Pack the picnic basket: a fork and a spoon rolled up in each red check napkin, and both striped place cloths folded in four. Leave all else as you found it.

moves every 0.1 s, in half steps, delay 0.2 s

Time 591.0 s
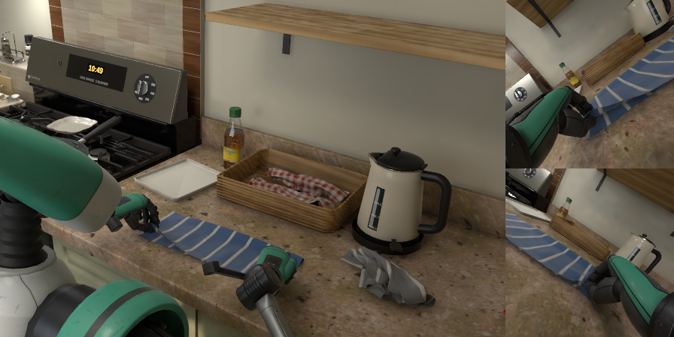C525 R518677489505586551531450581000t513549621i518555626m503553625r488548622l472550609e534664364 L446677537537586535447550432000t516456622i521443625m505444624r487448622l472445609e329651492

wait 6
Rt506519490
Rt505512494i502485494m502494497r500502500l500502500 L498498498t501491496i500508497m500502499r500499500l500499500
R498498498498500500500t503499500i502493497m502499499r500506500l500505500 L498496498500500502500t500502500i500502499m499499500r500495500l500495500
R498496498t502486504i502503500m501505500r500512501l500509500 Lt499508502i500498500m499497501r500493500l500494500
R498496498498500500500t501487504i501502500m501503500r500507500l500506500 L500496498498500500500t499510502i500497500m500496501r500494500l500494500
R500496498t501482504i501505499m500508500r500507499l500507500 Lt500511502i500494501m500495501r500494500l500494500
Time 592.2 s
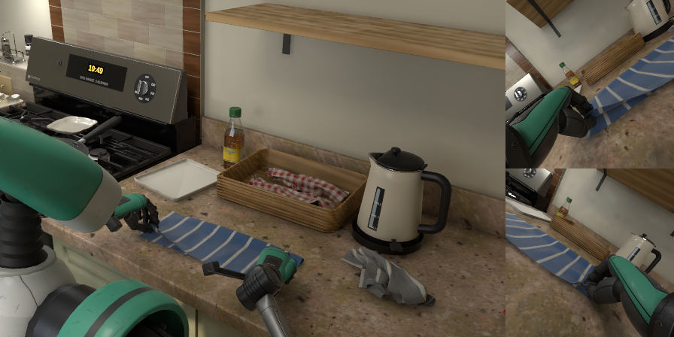C525 R518677489505586551531450581000t514549621i520555626m504554625r488550622l473552609e534663364 L446677537536587535446550432000t516457622i521443625m504444624r487446622l472444609e329651491

R499496496498500500500t501493501i500502500m500503500r500502499 L497496496498500502500t500505500i500497500m500497500r500497500l500497500
R497496496t500492500i500506500m500506500r500507500l500507500 L497496495t500505500i500496500m500496500r500495500l500495500
R497496495498500500500t500497500i500502500m500501500r500503500l500504500 L497494495t500501500i500498500m500498500r500498500l500498500
R497496495t500492500i500506500m500506500r500507500l500507500 L497494496498500500500t500505500i500495500m500495500r500495500l500495500
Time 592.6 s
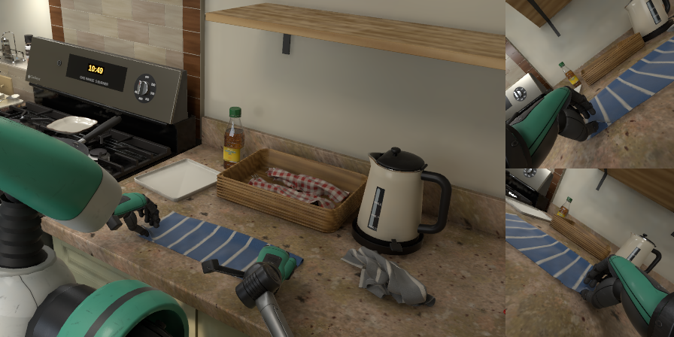C525 R517677489505587550531451582012t515533625i521560625m504561625r488559621l473561609e535663364 L445676536535587534446549431014t515468624i521439625m504439625r487438622l472436609e329650492

R497496495498500502500t500496500i500502500m500502500r500502500l500503500 L497496495t500502500i500497500m500497500r500498500l500498500
R497496495496500503500t500494500i500506500m500506500r500506500l500506500 L497496495498500502500t500506500i500495500m500495500r500495500l500495500
R497494495t500499500i500502500m500502500r500502500l500502500 L497494495498500502500t500502500i500498500m500498500r500498500l500498500
R497494495498500500500t500496500i500506500m500506500r500506500l500506500 L497492495496500503500t500505500i500495500m500495500r500495500l500495500
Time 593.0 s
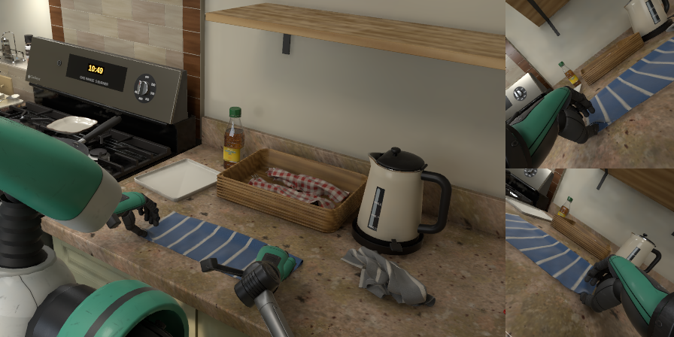C525 R517676487504587549532453582023t515527625i521565625m504565625r488566622l472568609e535662364 L445675535535588533446547431022t515472624i521434625m504434625r487434622l472432609e329650491

R497490496496500501500t500499500i500502500m500502500r500502500l500502500 L497492496t500502500i500498500m500498500r500498500l500498500
R500482500492500502500t500496500i500505500m500504500r500504500l500505500 L498484500495498503500t500505500i500496500m500496500r500496500l500496500
R500476502491500504500t500498500i500502500m500502500r500502500l500502500 L500476502491500506500t500503500i500498500m500498500
R501470504489500504500t500497500i500503500m500503500r500503500l500503500 L503470504489500508500t500503500i500497500m500497500r500497500l500497500
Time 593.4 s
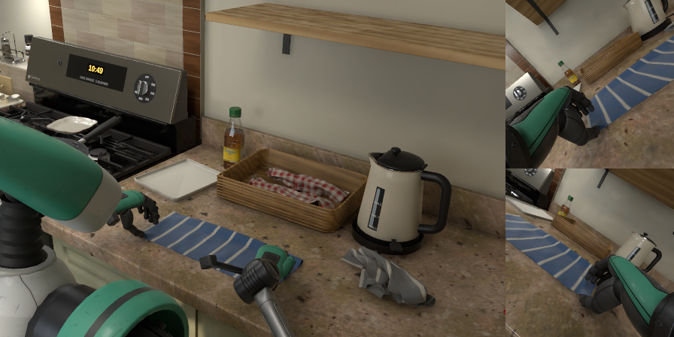C525 R516675486503588547532455583031t515523625i521570625m504570625r488571622l472573609e536661364 L444674534533589531445545430031t515476624i521430625m504430625r487429622l473428609e329649492

R503466505487500505500 L503466504489500508500t500502500i500498500m500498500r500498500l500498500
R506462507485500505500t500498500i500502500m500502500r500502500l500502500 L504462507488500511500i500498500m500498500l500498500e525494521
R506460511483500506500 L506462511486500511500e534494526
R509460514481500506500 L509460514484500511500
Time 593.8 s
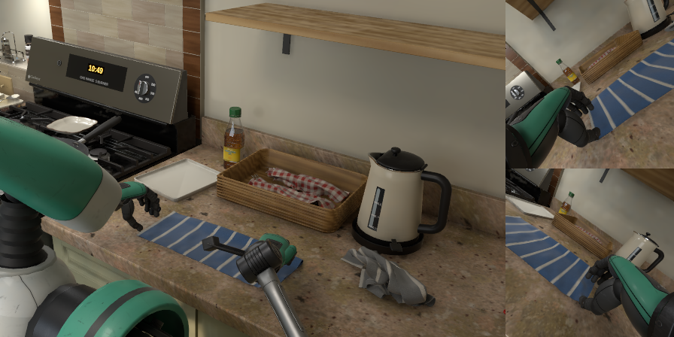C525 R516669487500592539534463587037t515521624i521573625m504573625r488574622l472576609e537660370 L444668534529593525443537427038t515479624i521427625m504427625r487426622l473424609e332648494

R510462516481500506500 L510462516484500511500
R510464518483500506500 L511464516486500511500
R510468516485500505500 L511468516488500511500
R508476511489500504500 L508476511491500508500
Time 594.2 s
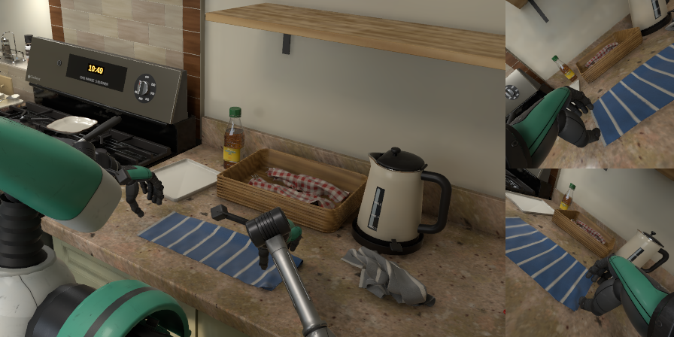C525 R518661489496596527535477591039t515520624i521574626m504574625r488575622l472577609e538658381 L445660537520597514440524424039t515480624i521426625m504426625r487426622l473423609e340648500

R506484507494500501500 L504486507495500505500
R500492502498500500500 L500492502
hold
L500498500500500500500
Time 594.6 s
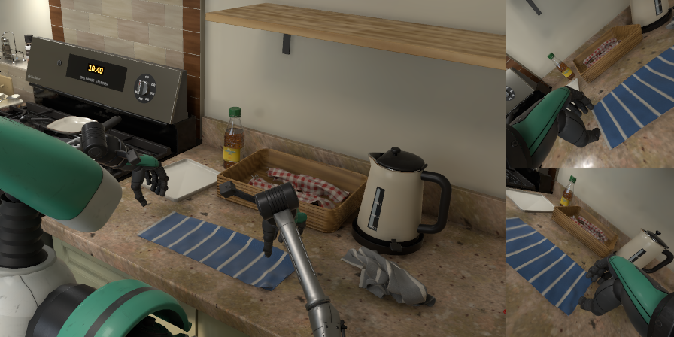C525 R519656492492598518536486592039t515520624i521574626m504574625r488575622l472577609e538655390 L447655539514599507439515422039t515480624i521426625m504426625r487426622l473423609e347647504

hold
hold
hold
R500500500 B504501500
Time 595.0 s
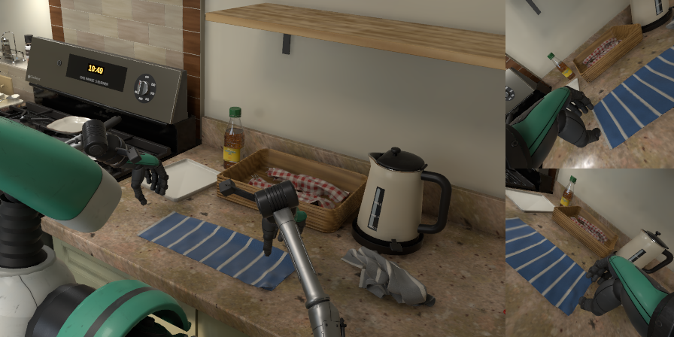C525 R519656491492598518536486592039t515520624i521574626m504574625r488575622l472577609e538655390 L447655539514599507439514422039t515480624i521426625m504426625r487426622l473423609e348647504

B511502500
B518503500
B525504500
B530505500
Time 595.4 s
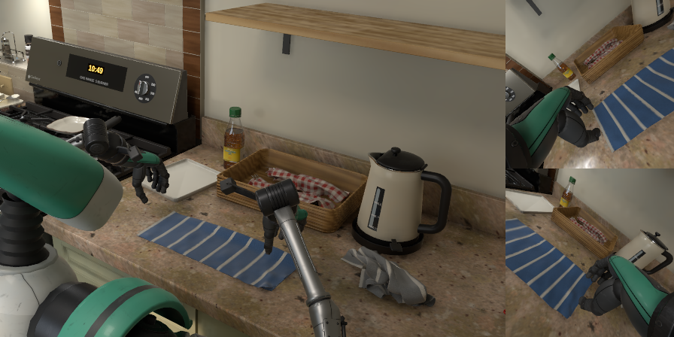C525 R520655494492598519536485592039t515520624i521574626m504574625r488575622l472577609e539655392 L448654541514599507439515422039t515480624i521426625m504426625r487426622l473423609e349647506

B534505500
L500500500 B535505500
B535505500
B533505500
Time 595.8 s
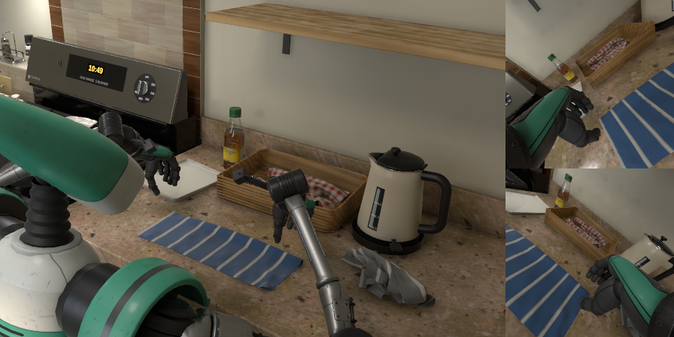C525 R526656507492598518536486592039t515520624i521574626m504574625r488575622l472577609e544655403 L453655554514599507439514422039t515480624i521426625m504426625r487426622l473423609e353647517

B530505500
B524504500
B517503500
B510502500
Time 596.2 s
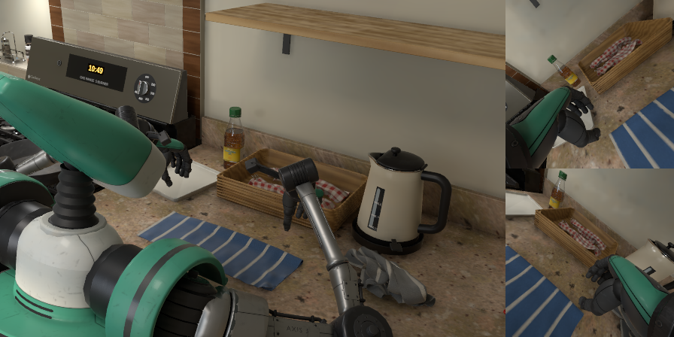C525 R531656519492598518536486592039t515520624i521574626m504574625r488575622l472577609e550655416 L459655567514599507439514422039t515480624i521426625m504426625r487426622l473423609e359647530

hold
hold
hold
hold
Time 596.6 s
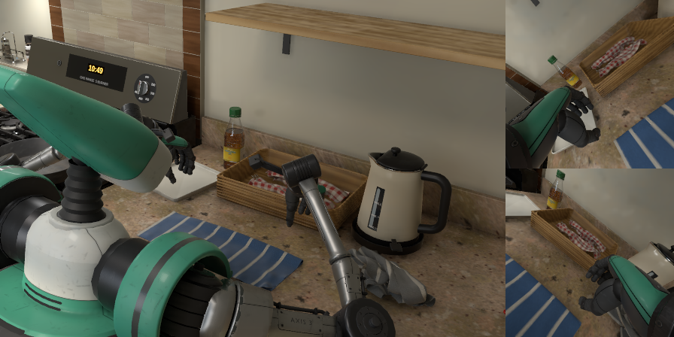C525 R533656523492598518536486592039t515520624i521574626m504574625r488575622l472577609e552655421 L460655570514599507439514422039t515480624i521426625m504426625r487426622l473423609e361647535

hold
hold
hold
hold
